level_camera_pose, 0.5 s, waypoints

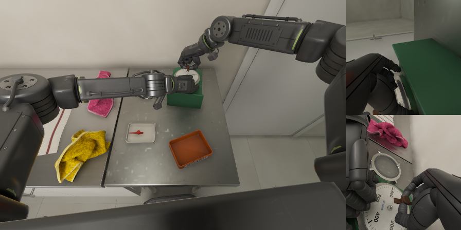R 61 419 489, -1 100 0, -92 -1 38, 0, tips 13 31 89, 16 49 91, 5 38 53, -8 34 48, -18 34 44. L 55 462 441, 11 63 76, -99 2 13, 60, tips 10 9 102, 13 -90 104, 5 -36 63, -8 -34 56, -18 -33 50. Base. Head -6 57. Camera 548, 0 84 54, 100 0 0
R515605372499600500408499538000t500500500i500500500m500500500r500500500l500500500 L514616360511563576401502513060t500500500i500500500m500500500r500500500l500500500 B500500500 E500500

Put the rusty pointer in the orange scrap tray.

R515605373499600500408499538000t504507498i502490494r499501499l500501499 L508608358509568572401502510056t501500502i505504502
